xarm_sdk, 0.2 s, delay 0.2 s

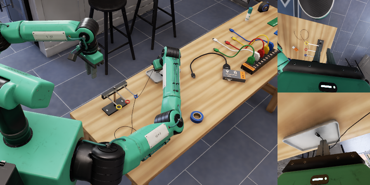R 842 -325 30, 39 28 -88, -58 82 0, 0. L 482 -79 275, 0 0 -100, 56 83 0, 20. Base. Camera -382 -404 1119, 69 10 -72, 19 -98 4
right.set_servo_cartesian([842.4, -325.2, 30.4, 180.0, 28.4, -144.6])
right.set_gripper_position(2)
left.set_servo_cartesian([482.4, -78.9, 275.1, -179.8, -0.1, 145.8])
left.set_gripper_position(155)
base.move(0.0, 0.0, 0.0)

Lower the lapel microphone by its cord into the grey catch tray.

right.set_servo_cartesian([841.8, -324.7, 30.9, 179.9, 28.4, -144.6])
right.set_gripper_position(156)
left.set_servo_cartesian([482.3, -79.0, 275.2, -179.8, -0.1, 145.8])
base.move(0.1, -0.2, 0.0)
